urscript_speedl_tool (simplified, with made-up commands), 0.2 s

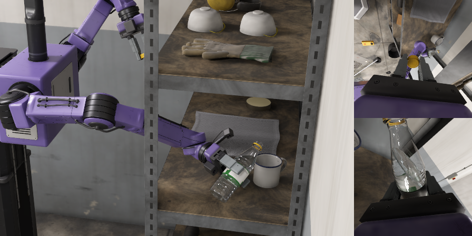R 204 885 1480, 64 9 -76, -34 -86 -39, 59. L -91 631 1804, 38 86 -34, 89 -44 -14, 30. Camera 979, 1 43 90, 100 -2 0

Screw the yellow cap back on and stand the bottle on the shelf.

right: speedl(in_tool([0.000, 0.000, 0.002, 0.00, 0.00, 0.00]), a=5)
right: rq_move(107)
left: speedl(in_tool([0.000, 0.000, 0.000, 0.00, 0.00, 0.00]), a=5)
left: rq_move(193)
